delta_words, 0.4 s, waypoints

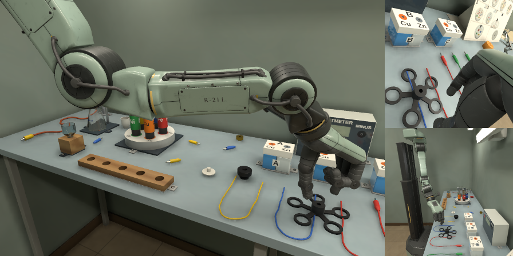R 275 324 459, 0 100 0, 98 0 21, 28, tips 19 24 149, 19 88 150, 8 52 90, -13 49 80. Base. Camera 427, 0 37 93, 100 1 0

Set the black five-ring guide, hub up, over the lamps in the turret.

R right 0 close 1t500500500i500500500m500500500r500500500 B555500499
